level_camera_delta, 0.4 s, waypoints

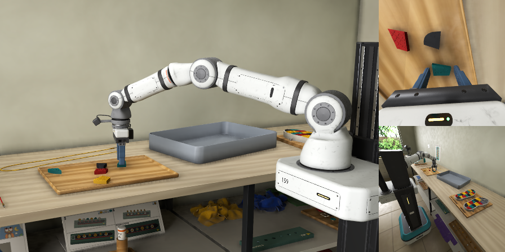R -249 460 1735, -1 100 0, -25 0 97, 60. Base. Camera 492, 0 19 98, 100 -1 0

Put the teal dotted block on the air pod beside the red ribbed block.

R500504500500500500500 B500500500
